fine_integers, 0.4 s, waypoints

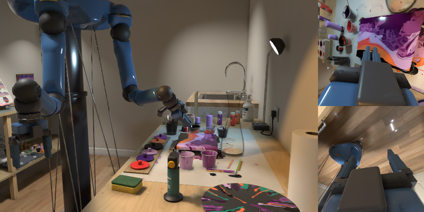R 363 -499 132, 0 0 -100, 1 -100 0, 94. L 534 223 137, 21 65 -73, 34 -75 -57, 9. Base. Camera 1161 -898 426, -58 80 -15, 81 59 -1
36298,-49872,13182,-31404,-84,-43,9400,53409,22291,13749,-24091,-3300,-4179,877,0,0,0

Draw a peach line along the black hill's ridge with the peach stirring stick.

36301,-49866,13182,-31403,-84,-43,9400,53458,21686,13755,-24314,-2889,-4495,6,-3,3,1
